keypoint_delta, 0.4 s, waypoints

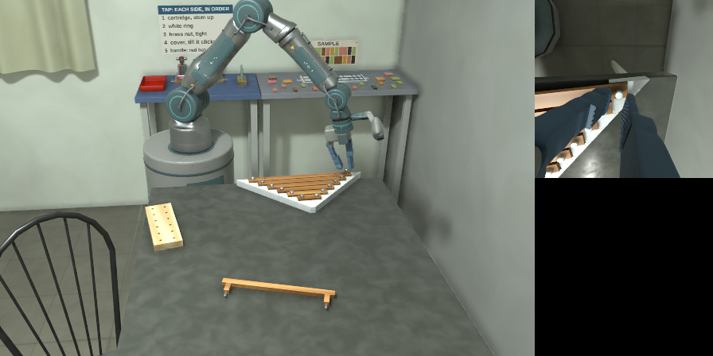R 279 773 1566, 20 98 -4, 96 -21 -20, 19. Base. Camera 1584, 0 46 89, 100 0 0

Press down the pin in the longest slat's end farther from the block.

R495496500492500502492503502 B500500500
